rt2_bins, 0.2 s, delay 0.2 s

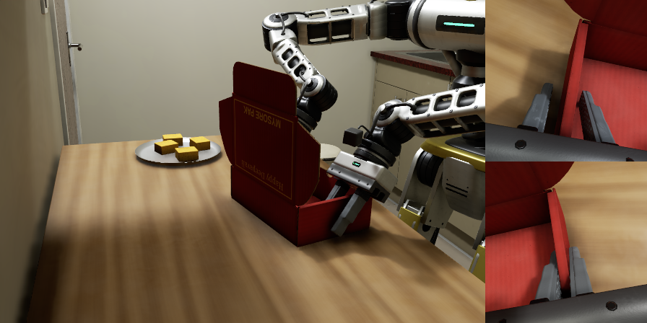R 499 -118 39, 64 0 -77, 1 -100 0, 9. L 500 112 28, 63 3 -77, 0 -100 -3, 34. Base. Camera 1010 728 405, -45 -83 -32, -88 48 1

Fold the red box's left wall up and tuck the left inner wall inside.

0 128 128 128 128 128 128 238 128 125 137 116 128 128 177 128 128 128
